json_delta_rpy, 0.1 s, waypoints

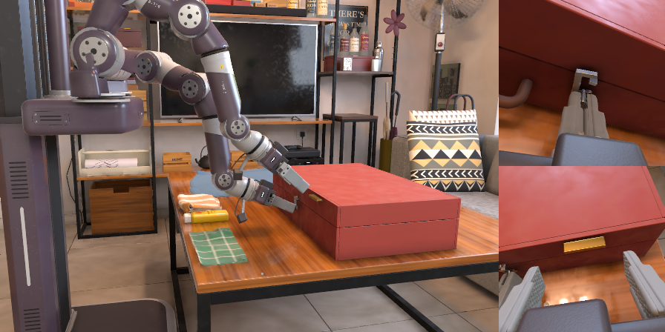R 540 -209 180, 74 2 -67, 2 -100 -1, 87. L 575 -60 67, 90 -7 -42, 1 -98 20, 5. Base. Camera 173 -1239 423, 22 96 -18, 97 -23 0

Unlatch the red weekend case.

{"right": {"position": {"x": 0.0, "y": -0.1, "z": 0.0}, "rotation": {"roll": 0.5, "pitch": 0.0, "yaw": 0.0}, "grip": 0.93}, "left": {"position": {"x": 0.1, "y": -0.4, "z": 0.0}, "rotation": {"roll": -7.7, "pitch": -0.3, "yaw": 0.2}, "grip": 0.00}, "base": {"forward": -0.3, "left": -0.5, "turn_left": 0.0}}
